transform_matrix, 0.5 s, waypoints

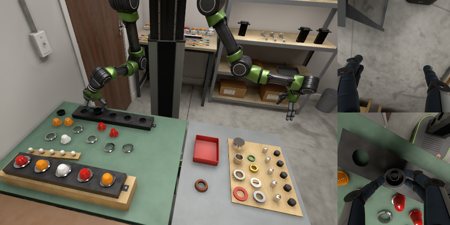R 324 -401 62, -10 -3 -99, -34 94 1, 41, tips 0 -28 146, 12 30 147, -12 30 147. L 294 725 58, 0 0 -100, -100 0 0, 126, tips 0 75 145, 12 -74 147, -12 -74 147. Camera 1165 -7 761, -76 2 -65, 1 100 3
right matrix: -0.934 -0.342 -0.103 0.324 -0.341 0.940 -0.032 -0.401 0.108 0.005 -0.994 0.062; gripper: 0.041; thumb: 0.000 -0.028 0.146; index: 0.012 0.030 0.147; middle: -0.012 0.030 0.147
left matrix: 0.000 -1.000 -0.002 0.294 -1.000 0.000 -0.002 0.725 0.002 0.002 -1.000 0.058; gripper: 0.126; thumb: 0.000 0.075 0.145; index: 0.012 -0.074 0.147; middle: -0.012 -0.074 0.147

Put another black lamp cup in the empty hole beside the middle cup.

right matrix: -0.937 -0.341 -0.070 0.325 -0.341 0.940 -0.018 -0.402 0.072 0.007 -0.997 0.051; gripper: 0.026; thumb: 0.000 -0.024 0.144; index: 0.012 0.027 0.146; middle: -0.012 0.026 0.146
left matrix: -0.001 -1.000 -0.002 0.294 -1.000 0.001 -0.002 0.725 0.002 0.002 -1.000 0.058
